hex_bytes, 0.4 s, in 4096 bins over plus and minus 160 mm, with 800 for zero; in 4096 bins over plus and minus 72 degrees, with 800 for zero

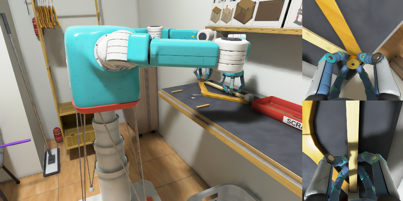R 346 328 904, 1 100 3, 93 0 -38, 23, tips 0 -17 122, 19 0 122, 0 20 122, -17 0 122. L 263 315 1099, -1 100 0, -98 -1 -20, 26, tips 0 21 123, 20 0 123, 0 -19 123, -19 0 123. Base. Camera 366, -2 37 93, 100 5 0

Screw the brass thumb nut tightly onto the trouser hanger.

800800800800800800EFE8008008008008008008008008008008008007FC80180180680926FC958008008008008008008007F07FC7F3800803800800800
